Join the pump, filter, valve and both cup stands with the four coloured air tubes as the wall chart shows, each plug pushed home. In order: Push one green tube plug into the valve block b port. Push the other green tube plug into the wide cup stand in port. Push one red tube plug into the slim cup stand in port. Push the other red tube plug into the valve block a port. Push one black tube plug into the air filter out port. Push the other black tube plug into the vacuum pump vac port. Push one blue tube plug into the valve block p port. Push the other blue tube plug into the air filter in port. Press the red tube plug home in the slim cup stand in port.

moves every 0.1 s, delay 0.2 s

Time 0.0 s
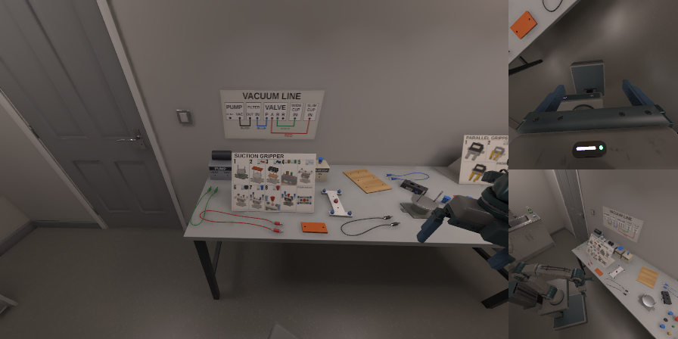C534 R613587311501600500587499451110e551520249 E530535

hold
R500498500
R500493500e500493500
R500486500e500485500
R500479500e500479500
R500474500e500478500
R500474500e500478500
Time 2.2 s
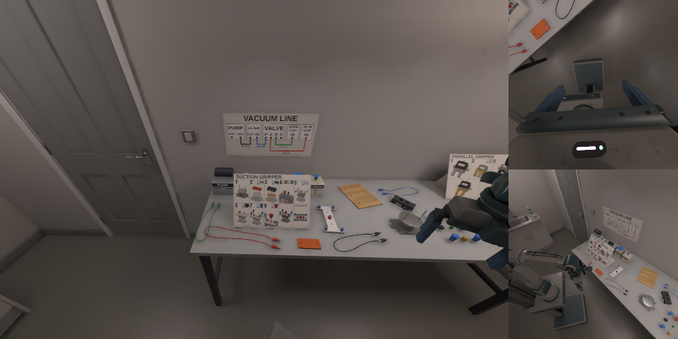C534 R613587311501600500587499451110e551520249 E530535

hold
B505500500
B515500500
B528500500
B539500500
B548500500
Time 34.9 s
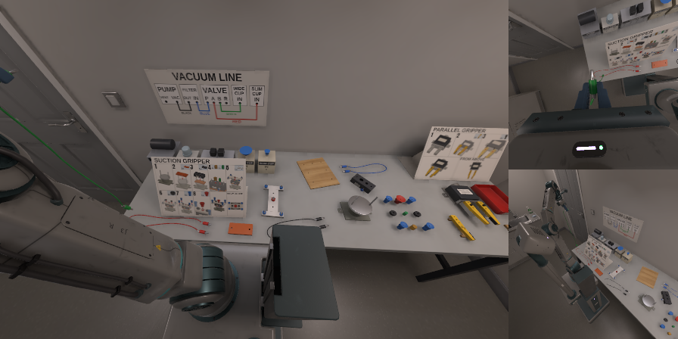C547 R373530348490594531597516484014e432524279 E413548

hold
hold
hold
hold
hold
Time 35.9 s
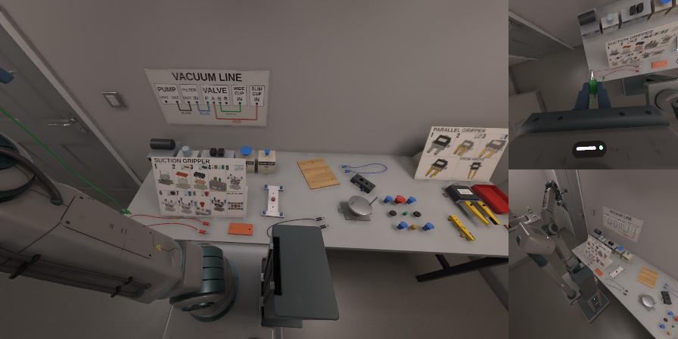C547 R373530348490594531597516484014e432524279 E413548

R491501519505498505500
R490501522506498505500
R490500523507498505500
R489500526508498506500
R490500529510497506500
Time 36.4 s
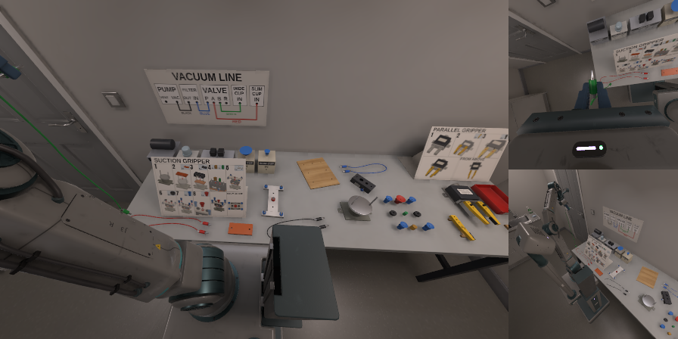C547 R369530356483591538597523487014e431524280 E413548

R491500532511497506500
R489499538513497507500
R486500546514498509500
R485505552514498509500
R485510553512498508500
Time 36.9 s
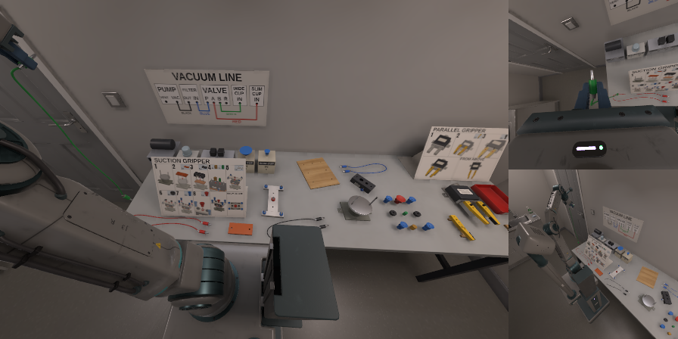C547 R362531376470578555593537499014e430525283 E413548

R486517549509498506500
R487523543506499504500
R490527537504499502500
R493529533503499501500
R496531532502499500500
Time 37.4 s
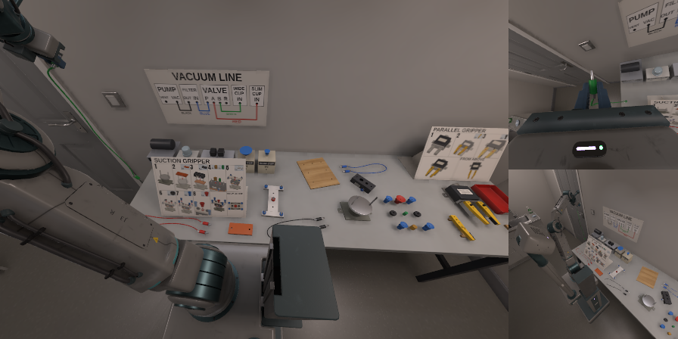C547 R356539398462567564589545507014e424528290 E413548

R498533530502499499500e487511516
R503539526499499498500e489511515
R507545521496499496500
R511550514493499494500
R513553507490499493500
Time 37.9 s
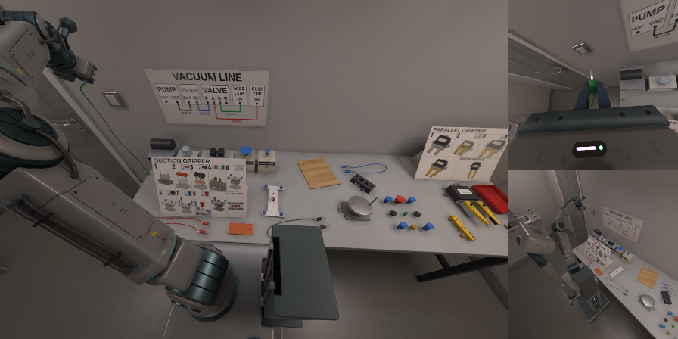C547 R355557413462567564590543509014e418534299 E413548

R514555502488500493500
R517555500488500494500
R523552500488500495500
R529548500488500497500
R533546500489499498500
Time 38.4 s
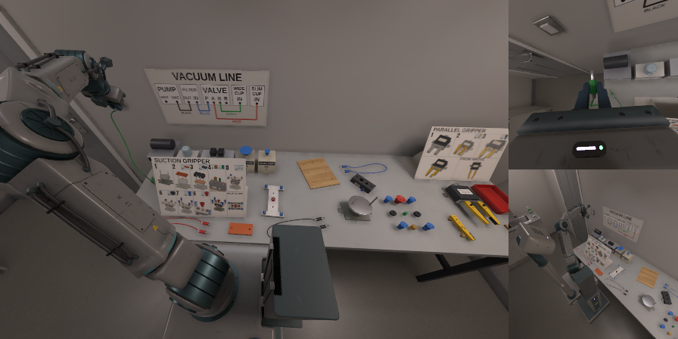C547 R362586416470581550594533503014e415538306 E413548

R536545500489499499500
R536544499488499500500e507503518
R536545499487498499500
R534547500486498498500
R533547500485498498500
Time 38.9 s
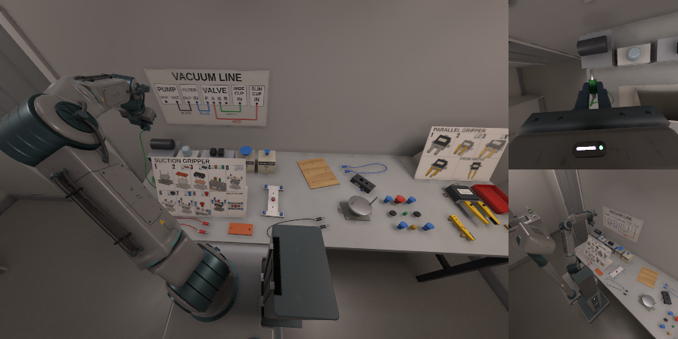C547 R380610417472591531595530498014e419540314 E413548

R532547500485498499500
R532548499484499499500
R532548498483499498500
R533548498483499498500
R534547497485499498500
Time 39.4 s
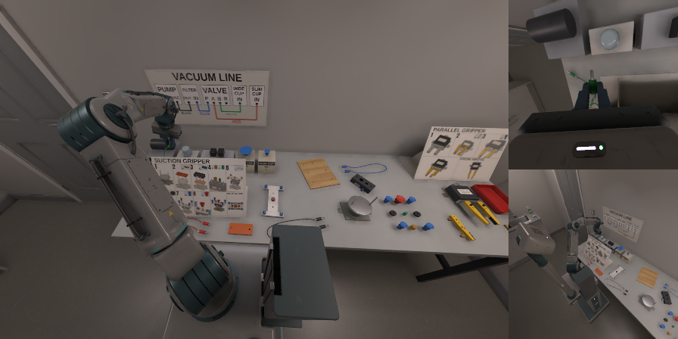C547 R397636417475597504596526493014e421548330 E413548

R534545497486499498500
R533541497489499497500
R531537498492500497500e505526520
R530531498495500496500
R529527498498500495500
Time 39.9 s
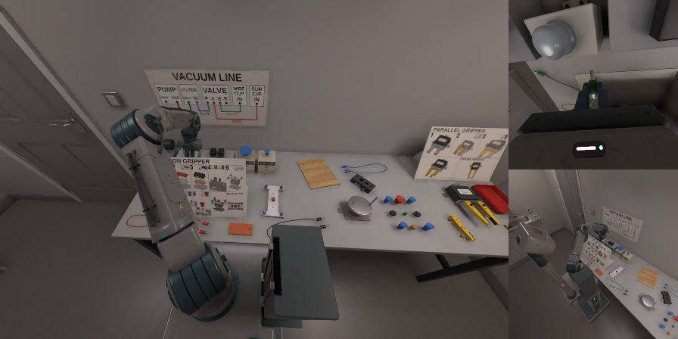C547 R415659415479596479598519489014e426564347 E413548

R529524499501500495500
R530522499504499495500
R530518500506499494500
R529515500509499493500
R529512500511498493500
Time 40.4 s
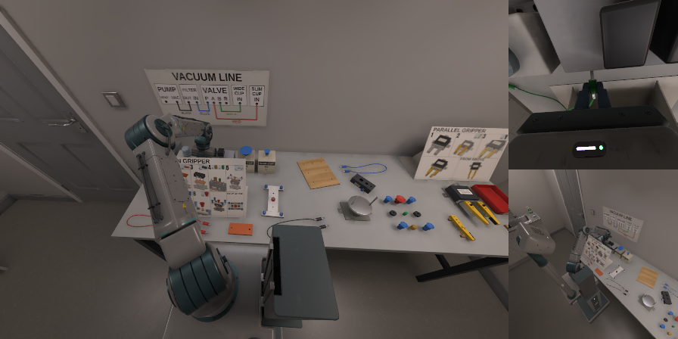C547 R430673415487597479599511490014e427571353 E413548

R530511500513497493500
R530512501513498493500
R528512501513498494500
R520511501512498497500
R513510500510498499500
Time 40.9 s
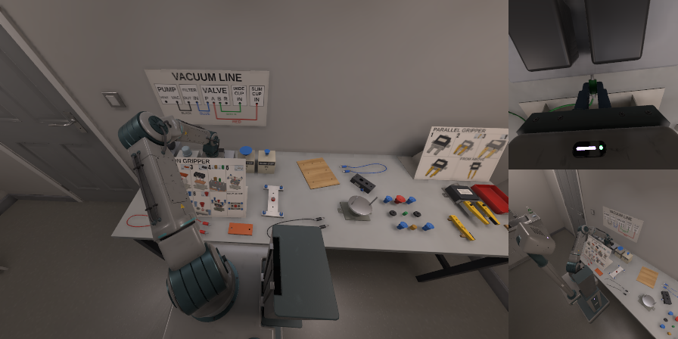C547 R446680416499600500600501494014e427567350 E413548

R506506500506499500500
hold
hold
R499501502502500500500e497501499
R499502504503500500500
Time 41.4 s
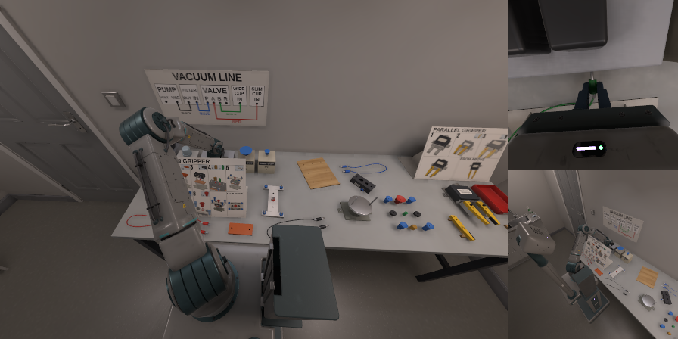C547 R451683416500599512600500496014e430564350 E413548

R499502504503500500500
hold
R500500501501499500500
hold
hold
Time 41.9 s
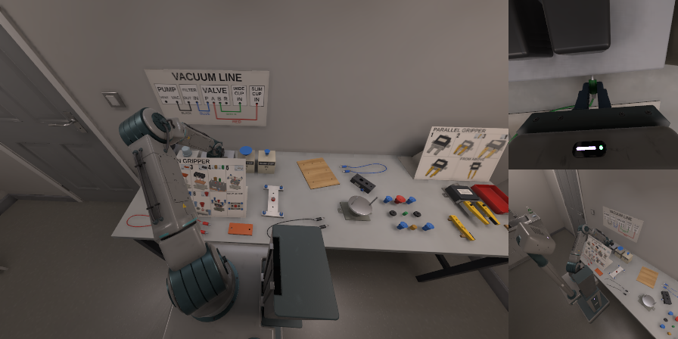C547 R450684418500599516600500496014e429564350 E413548

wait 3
R501499500
hold
hold
R500500500
hold
hold
R500500502501501500500
R500501503
R500501504502500500500
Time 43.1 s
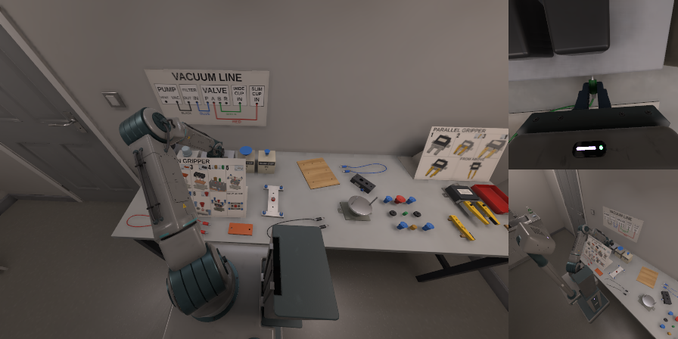C547 R450684418500599516600500497014e430564350 E413548

R500501505503500500500
R500500506503500500500
R500501507503500499500
R500501507503500499500
R500501507
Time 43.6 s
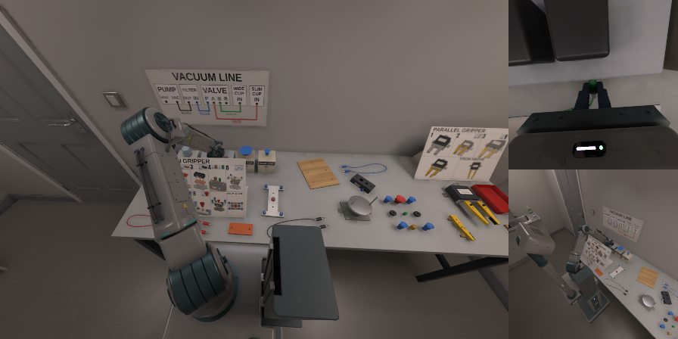C547 R450684420500598520600500496014e430564350 E413548

R500500507502500500500
R500500507
R500500509
R500500510
R500500511
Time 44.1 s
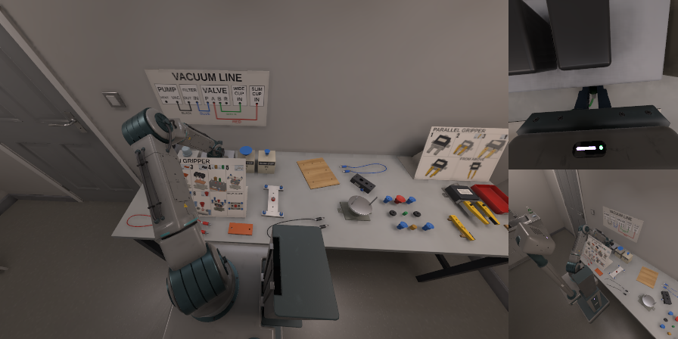C547 R450684422501597523600500496014e430565351 E413548

R500500509
R500500508
hold
hold
R500500504
R500500500501500500500
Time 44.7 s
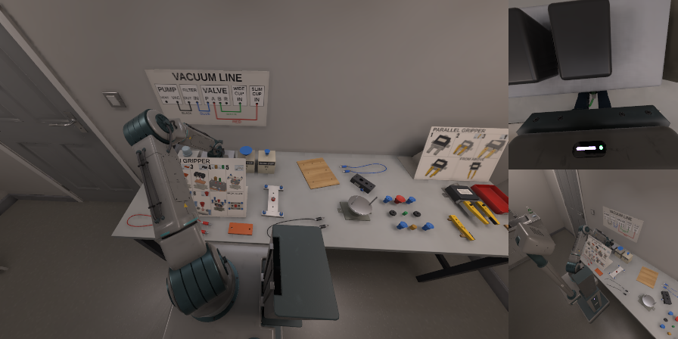C547 R451684424501597522600500496014e430566352 E413548

hold
R500500499
hold
hold
R500500499499500500513
hold
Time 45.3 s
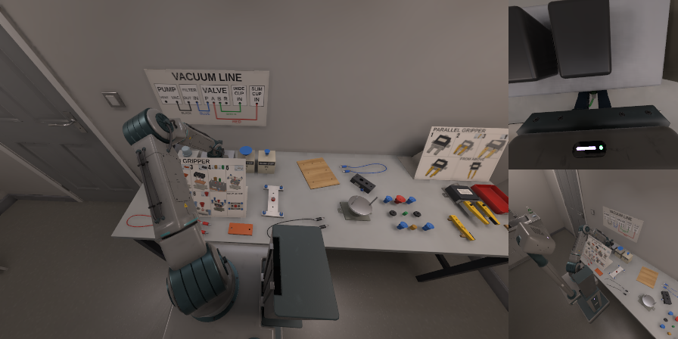C547 R450685423501597523600500496014e431565351 E413548

hold
hold
R500496499
R499490496499500501500
R497484494497498502500
R495482494493495502500
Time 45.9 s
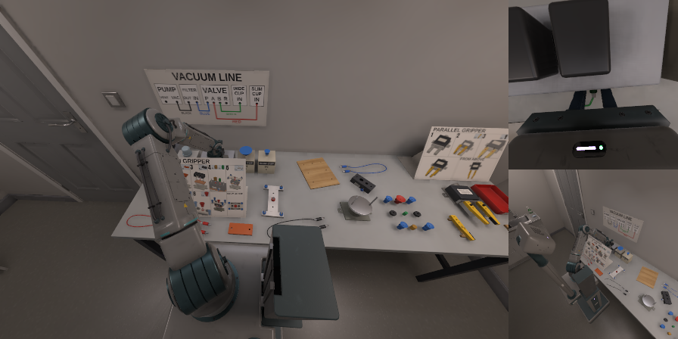C547 R450684423501597522600500496027e430565351 E413548

R493483497489493502503
R492487498488493503500
R491489499488492503500
R489489500488490502500
R485490500489489502500
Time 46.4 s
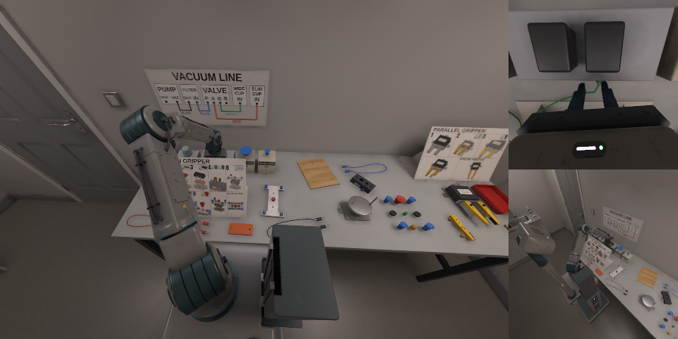C547 R447675420496600507600504506030e431563349 E413548

R480492499492488502500
R476493499495487502500
R472494498498486501500
R470496499499486501500
R469497499500487502500
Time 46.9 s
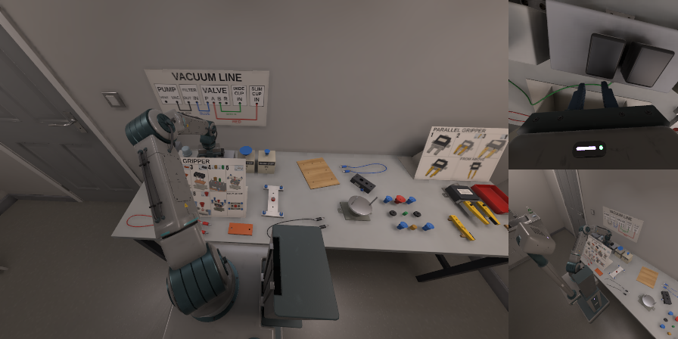C547 R437671420493599491596509527030e431566352 E413548

R470498499502487502500
R469498499503487503500
R468497498503487503500e489499493
R468498499503487503500
R467499499504487503500
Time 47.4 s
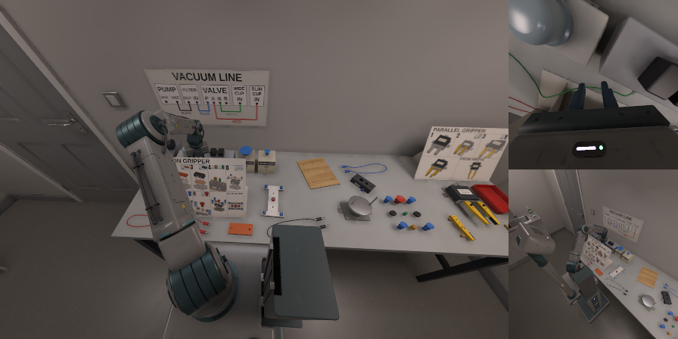C547 R421669419492599491586511549030e427566350 E413548

R466499498504487504500
R464499498504487504500
R464499498504487504500
R462499498504486505500
R461498497503485505500
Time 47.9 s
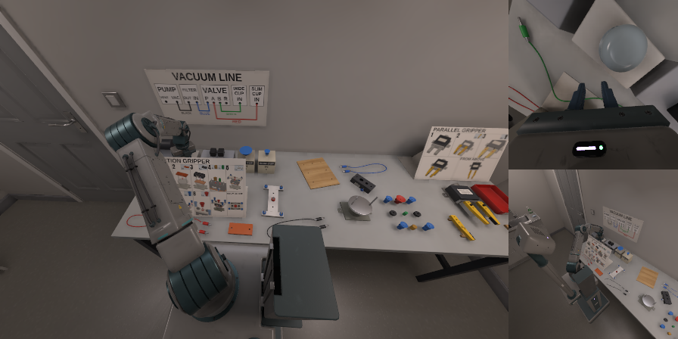C547 R403668418488599496571512569030e422566346 E413548

R459498496504484505500
R456498494504484505500
R454497492505484505500
R453497490506483505500
R454496487506484505500e486501489
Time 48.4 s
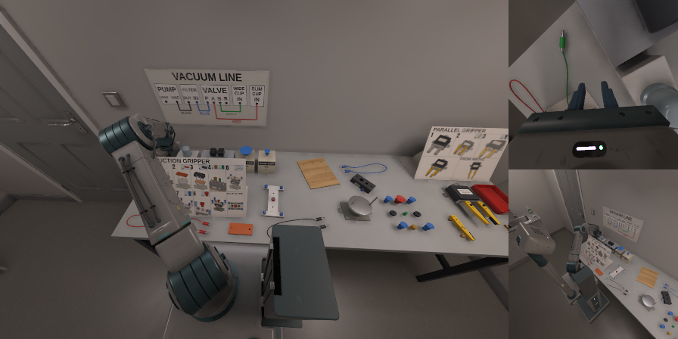C547 R381667416480598498547512587030e418567345 E413548

R459496485507486503500
R466496485507489502500
R475496487506492502500
R486497491504496501500
R494498496
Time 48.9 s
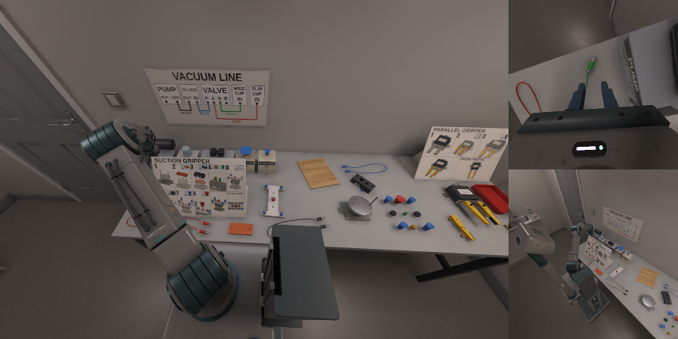C547 R360665409474597503523503597030e411567339 E413548

R499499499501500500500
hold
hold
R494505505500501499500
R488511512500503497500
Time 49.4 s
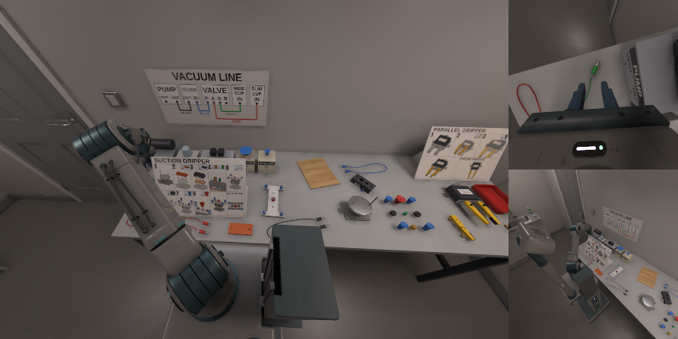C547 R357665407473596506521500598030e410565336 E413548

R482521517501508496500
R480527518501514496500
R485529511501519498500
R491528503501521501500
R498522497501521503500
